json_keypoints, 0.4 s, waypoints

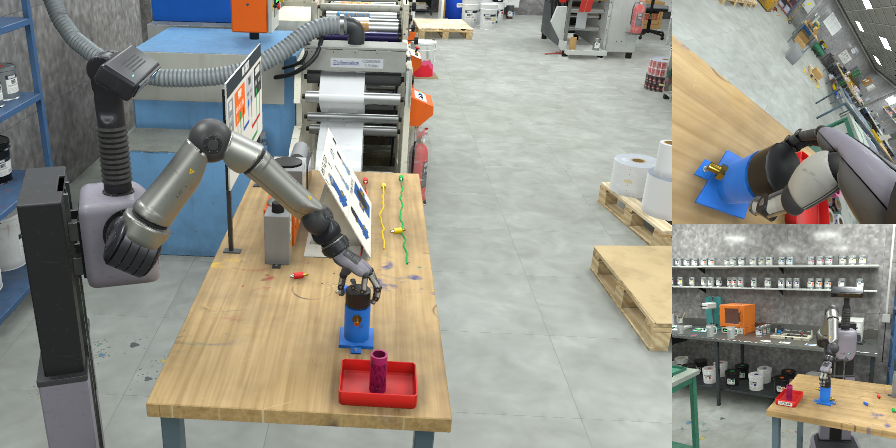R 553 -214 120, -1 0 -100, 80 -60 -1, 64, tips 12 1 104, 20 78 105, 5 78 105, -8 34 55. Base. Camera 83 -1622 945, 26 88 -40, 96 -27 2
{"arm": {"points": [554.5, -213.6, 239.6, 519.5, -188.7, 119.8, 587.3, -239.0, 119.4], "thumb": [12.5, 0.8, 104.4], "index": [20.0, 77.8, 105.2], "middle": [5.2, 77.8, 105.3], "ring": [-8.4, 33.9, 55.1]}, "base": [0.0, 0.0, 0.000]}

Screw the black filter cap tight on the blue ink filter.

{"arm": {"points": [553.4, -212.7, 239.4, 512.5, -223.2, 119.4, 593.9, -201.9, 119.3], "thumb": [12.4, 0.3, 104.5], "index": [20.0, 78.4, 105.2], "middle": [5.2, 77.5, 105.3], "ring": [-8.5, 33.9, 54.9]}, "base": [0.0, 0.1, 0.000]}
